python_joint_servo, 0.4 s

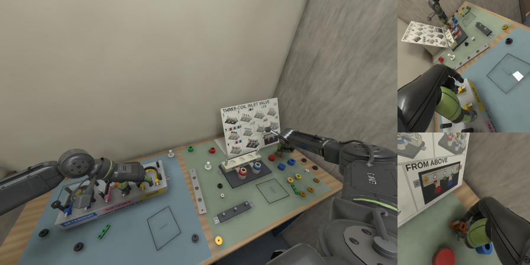R joints 66 72 -93 58 57 -51 81, 442 -703 859, 0 0 -100, 29 -96 0, 7, tips 15 31 124, 15 62 125, 6 44 74, -10 40 66, -21 39 59. L joints 84 45 -92 106 101 -51 -36, 437 73 982, 8 0 -100, 0 100 0, 47, tips 15 -4 124, 15 -88 125, 6 -44 73, -10 -40 66, -21 -39 59. Torso joints 472. Base. Camera 104 -36 1454, 73 -29 -61, -37 -93 0
right.servo_j([1.153, 1.259, -1.623, 1.015, 0.989, -0.882, 1.410])
right.gripper.move(0.007)
right.move_thumb(0.015, 0.031, 0.124)
right.move_index(0.015, 0.062, 0.125)
right.move_middle(0.006, 0.044, 0.074)
right.move_ring(-0.010, 0.040, 0.066)
right.move_little(-0.021, 0.039, 0.059)
left.servo_j([1.460, 0.783, -1.597, 1.859, 1.757, -0.894, -0.633])
left.gripper.move(0.047)
left.move_thumb(0.015, -0.004, 0.124)
left.move_index(0.015, -0.088, 0.125)
left.move_middle(0.006, -0.044, 0.073)
left.move_ring(-0.010, -0.040, 0.066)
left.move_little(-0.021, -0.039, 0.059)
torso.move(0.472)
base.move(0.000, 0.000, 0.000)

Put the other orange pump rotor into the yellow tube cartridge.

right.servo_j([1.241, 1.327, -1.591, 1.129, 0.973, -0.995, 1.370])
right.gripper.move(0.000)
right.move_thumb(0.016, 0.045, 0.120)
right.move_index(0.018, 0.048, 0.121)
right.move_middle(0.006, 0.044, 0.071)
right.move_ring(-0.010, 0.040, 0.063)
right.move_little(-0.021, 0.039, 0.056)
left.servo_j([1.409, 1.042, -1.667, 2.163, 1.706, -0.845, -0.583])
left.gripper.move(0.023)
left.move_thumb(0.015, -0.020, 0.125)
left.move_index(0.015, -0.070, 0.126)
left.move_middle(0.006, -0.044, 0.074)
left.move_little(-0.021, -0.039, 0.060)
torso.move(0.473)
